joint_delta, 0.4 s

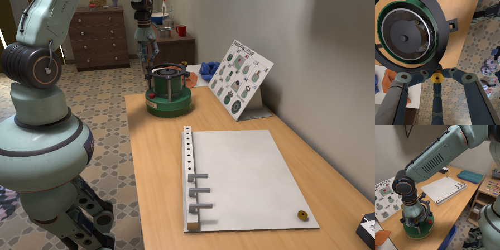R joints -48 33 90 -4 54 -110, 370 403 242, 0 0 -100, -94 34 0, 20, tips 0 -18 146, 15 9 146, -16 9 145. Torso joints 315. Base. Camera 239 -846 644, 21 82 -53, 97 -26 -1

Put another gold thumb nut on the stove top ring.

R501519509498471502485t500515492i483489490m517491491 B500500500
